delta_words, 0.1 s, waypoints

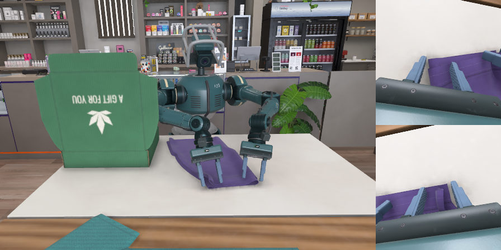R 75 448 758, 17 86 -48, -98 11 -16, 52. L 225 445 783, -20 82 -54, -97 -10 22, 51. Base. Camera 472, -1 30 95, 100 2 0

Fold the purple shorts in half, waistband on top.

R down 4 tipaway 0 L down 4 tipaway 0 B500500500
